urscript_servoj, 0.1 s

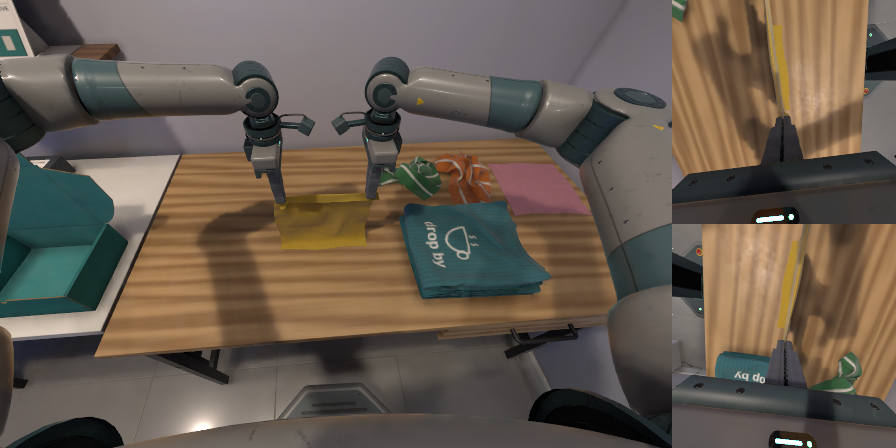R joints 87 30 -86 103 -92 92 -20, 594 -114 1009, -1 1 -100, 100 4 -1, 2. L joints 97 29 -101 103 94 -81 -15, 589 111 1009, -1 0 -100, -100 -3 1, 2. Torso joints 763. Base. Head -3 52. Camera 132 -4 1481, 61 -3 -79, -5 -100 0
servoj([1.5120, 0.5278, -1.5082, 1.7909, -1.6078, 1.6023, -0.3505]) # right
rq_move(250) # right
servoj([1.6911, 0.5113, -1.7590, 1.8053, 1.6461, -1.4192, -0.2596]) # left
rq_move(251) # left
set_torso([0.763])
set_base([0.000, 0.000, 0.0000])
set_head([-0.0500, 0.9061])

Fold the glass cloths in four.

servoj([1.4847, 0.5064, -1.5223, 1.7168, -1.6429, 1.5759, -0.4052]) # right
rq_move(255) # right
servoj([1.6558, 0.4936, -1.7696, 1.7354, 1.6164, -1.3993, -0.3047]) # left
rq_move(254) # left
set_base([0.000, 0.000, 0.0006])
